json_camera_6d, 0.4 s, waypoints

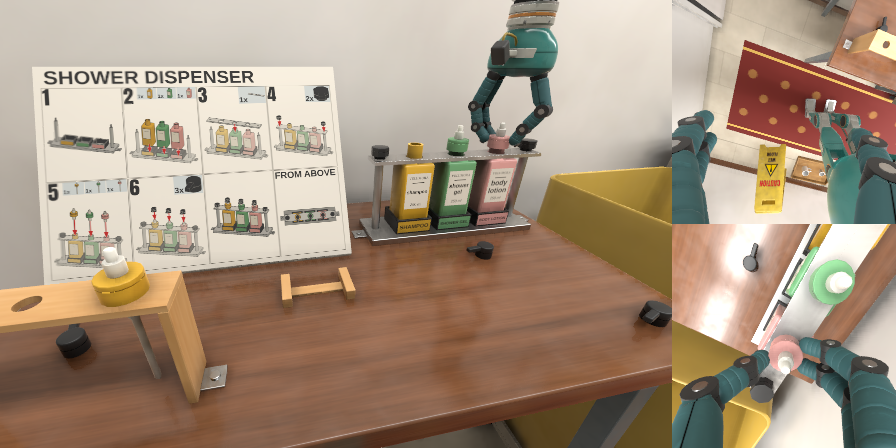R 274 -148 507, 0 89 46, -68 -34 65, 26, tips 0 -22 145, 12 22 146, -12 20 147. L -445 -52 -88, 0 89 46, 89 -21 40, 126, tips 0 75 145, 12 -74 147, -12 -74 147. Base. Head -27 27. Camera 265, 0 -89 -45
{"right": {"position": [0.274, -0.148, 0.507], "rotation": [-0.730, 0.315, -0.606, -0.683, -0.342, 0.645], "gripper": 0.026, "thumb": [0.000, -0.022, 0.145], "index": [0.012, 0.022, 0.146], "middle": [-0.012, 0.020, 0.147]}, "left": {"position": [-0.445, -0.052, -0.088], "rotation": [-0.454, -0.405, 0.794, 0.891, -0.207, 0.404], "gripper": 0.126, "thumb": [0.000, 0.075, 0.145], "index": [0.012, -0.074, 0.147], "middle": [-0.012, -0.074, 0.147]}, "base": [0.000, 0.000, 0.000], "head": [-0.471, 0.472]}

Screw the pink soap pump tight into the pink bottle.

{"right": {"position": [0.272, -0.147, 0.507], "rotation": [-0.551, 0.382, -0.742, -0.835, -0.258, 0.487], "gripper": 0.036, "thumb": [0.000, -0.027, 0.146], "index": [0.012, 0.026, 0.146], "middle": [-0.012, 0.027, 0.147]}, "left": {"position": [-0.445, -0.052, -0.088], "rotation": [-0.454, -0.405, 0.793, 0.891, -0.207, 0.405], "gripper": 0.126, "thumb": [0.000, 0.075, 0.145], "index": [0.012, -0.074, 0.147], "middle": [-0.012, -0.074, 0.147]}, "base": [0.000, 0.000, 0.000], "head": [-0.471, 0.472]}
